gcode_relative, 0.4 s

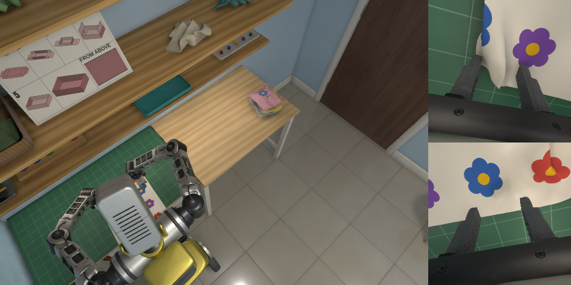R 474 -138 817, 1 0 -100, 100 -7 1, 52. L 519 106 783, -1 0 -100, -100 1 1, 46. Base. Camera -280 -73 2303, 38 -32 -86, -68 -73 -3

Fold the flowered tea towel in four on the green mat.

T1 G91 G1 X-34.6 Y5.4 Z-4.1 A0.2 B0.1 C-1.0 S52.4
T2 G91 G1 X0.7 Y0.4 Z-10.1 A-0.4 B0.3 C0.1 S52.1
